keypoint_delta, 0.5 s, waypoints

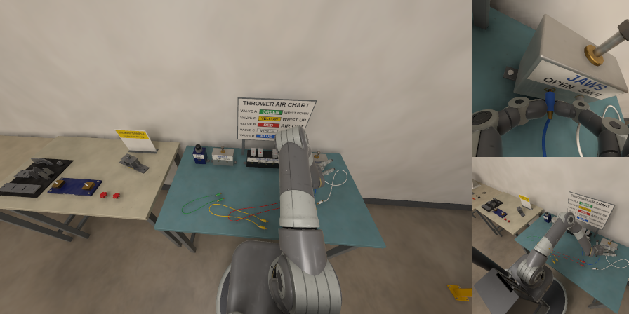R 517 870 653, 37 59 71, 88 -47 -7, 7, tips 0 -16 157, 30 127 155, 0 14 159, -30 126 156. Base. Head 6 49. Camera 916, 0 75 66, 100 0 0

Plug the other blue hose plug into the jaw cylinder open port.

R500498517506497499494503501t500518488i500500500m500469479r500501500 B500500500 E499500
